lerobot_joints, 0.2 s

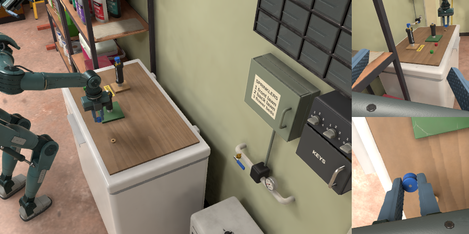R joints 59 115 -80 103 -81 69 -77, 225 -599 90, 0 0 -100, 90 -43 0, 20. L joints 25 38 7 98 -57 89 -78, 438 229 278, 7 -99 -7, -91 -4 -41, 110. Torso joints 341. Base. Camera -461 -1615 1142, 57 48 -66, 65 -76 1
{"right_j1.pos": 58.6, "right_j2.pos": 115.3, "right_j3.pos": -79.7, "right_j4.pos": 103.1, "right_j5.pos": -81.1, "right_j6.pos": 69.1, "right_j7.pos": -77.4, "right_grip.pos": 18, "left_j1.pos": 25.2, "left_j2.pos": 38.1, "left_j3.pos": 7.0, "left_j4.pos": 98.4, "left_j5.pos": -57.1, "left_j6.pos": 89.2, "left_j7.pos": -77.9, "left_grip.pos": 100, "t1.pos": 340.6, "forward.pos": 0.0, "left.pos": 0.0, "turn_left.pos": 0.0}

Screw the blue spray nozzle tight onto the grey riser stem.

{"right_j1.pos": 59.7, "right_j2.pos": 113.7, "right_j3.pos": -73.8, "right_j4.pos": 103.4, "right_j5.pos": -81.0, "right_j6.pos": 75.9, "right_j7.pos": -93.3, "right_grip.pos": 0, "left_j1.pos": 25.4, "left_j2.pos": 38.1, "left_j3.pos": 7.0, "left_j4.pos": 98.4, "left_j5.pos": -57.1, "left_j6.pos": 89.2, "left_j7.pos": -77.8, "left_grip.pos": 100, "t1.pos": 339.6, "forward.pos": 0.0, "left.pos": 0.0, "turn_left.pos": 0.0}
